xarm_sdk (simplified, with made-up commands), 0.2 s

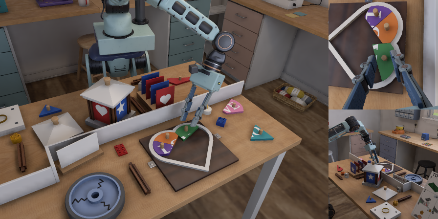R 625 144 71, 26 -43 -86, -86 -52 0, 33. Base. Camera 1282 -181 674, -74 26 -62, 30 95 4
arm.set_servo_cartesian([624.8, 144.2, 70.8, 180.0, -30.1, -58.9])
arm.set_gripper_position(202)
base.move(0.0, 0.0, 0.0)

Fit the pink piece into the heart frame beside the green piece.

arm.set_servo_cartesian([615.8, 164.3, 88.8, 179.9, -30.6, -50.8])
base.move(-0.1, 0.1, 0.0)
